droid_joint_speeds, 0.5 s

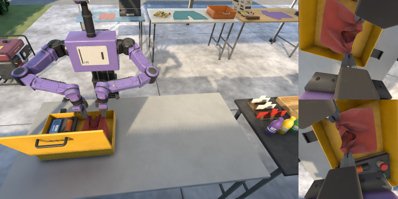R joints 79 35 92 106 -71 -96 16, 472 -61 163, 6 12 -99, 99 -12 4, 3. L joints 68 34 104 105 -73 -107 18, 472 57 166, 6 -12 -99, -99 -9 -4, 3. Torso joints 818. Base. Camera 1203 246 999, -71 11 -70, 12 99 3

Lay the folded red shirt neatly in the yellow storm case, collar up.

[-0.13, 0.00, -0.01, -0.01, -0.07, 0.04, -0.18, 0.94, -0.14, -0.01, -0.01, -0.01, -0.09, 0.03, -0.16, 0.94, 0.001, 0.000, 0.000, 0.000]
